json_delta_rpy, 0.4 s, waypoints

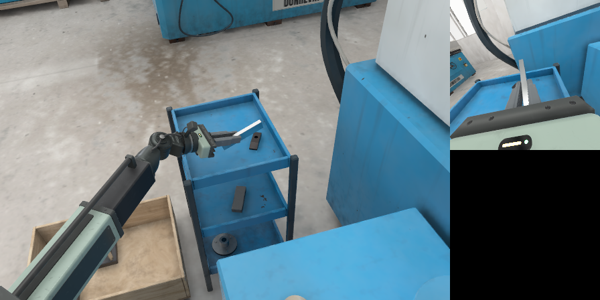R 12 -874 717, -53 -80 -28, -82 57 -7, 14. Camera -498 -77 1516, 43 -61 -67, -86 -51 -8

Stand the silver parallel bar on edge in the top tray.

{"arm": {"position": {"x": 60.2, "y": -26.5, "z": -15.6}, "rotation": {"roll": 3.8, "pitch": -0.8, "yaw": -2.1}, "grip": 0.00}}
